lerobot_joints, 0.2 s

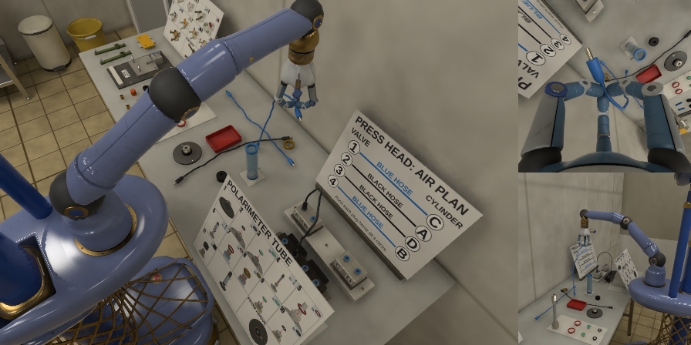R joints 24 46 39 50 -27 92 -102, 630 -76 360, 0 0 -100, -28 96 0, 5, tips 0 -10 133, 10 6 133, -10 3 132. Torso joints 595. Base. Camera 142 -562 982, 35 47 -81, 80 -60 0
{"j1.pos": 24.2, "j2.pos": 45.7, "j3.pos": 39.0, "j4.pos": 49.7, "j5.pos": -26.6, "j6.pos": 91.5, "j7.pos": -101.5, "grip.pos": 4, "thumb_x.pos": 0.0, "thumb_y.pos": -10.4, "thumb_z.pos": 132.5, "index_x.pos": 9.7, "index_y.pos": 6.0, "index_z.pos": 133.2, "middle_x.pos": -9.7, "middle_y.pos": 3.0, "middle_z.pos": 132.2, "t1.pos": 594.7, "forward.pos": 0.0, "left.pos": 0.0, "turn_left.pos": 0.0}

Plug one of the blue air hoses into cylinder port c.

{"j1.pos": 24.2, "j2.pos": 45.7, "j3.pos": 39.0, "j4.pos": 49.8, "j5.pos": -26.6, "j6.pos": 91.5, "j7.pos": -101.5, "grip.pos": 0, "thumb_x.pos": 0.0, "thumb_y.pos": -7.7, "thumb_z.pos": 130.6, "index_x.pos": 4.7, "index_y.pos": 3.0, "index_z.pos": 130.2, "middle_x.pos": -6.6, "middle_y.pos": 3.3, "middle_z.pos": 130.3, "t1.pos": 594.7, "forward.pos": 0.0, "left.pos": -2.6, "turn_left.pos": 0.0}
